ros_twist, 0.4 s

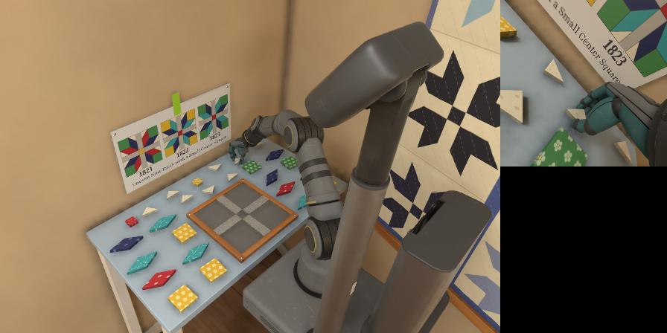R 603 -194 832, 0 0 -100, 100 6 0, 18, tips 12 23 104, 18 53 106, 3 55 105. Base. Camera -220 557 1691, 55 -55 -63, -70 -72 1

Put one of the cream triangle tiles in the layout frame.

twist: {linear: {x: -0.005, y: 0.001, z: 0.047}, angular: {x: 0.00, y: 0.00, z: -0.04}}
gripper: {position: 0.002}
thumb: {thumb_x: 0.000, thumb_y: 0.000, thumb_z: 0.000}
index: {index_x: 0.000, index_y: 0.000, index_z: 0.000}
middle: {middle_x: 0.000, middle_y: 0.000, middle_z: 0.000}
cmd_vel: {linear: {x: 0.000, y: 0.000}, angular: {z: 0.000}}
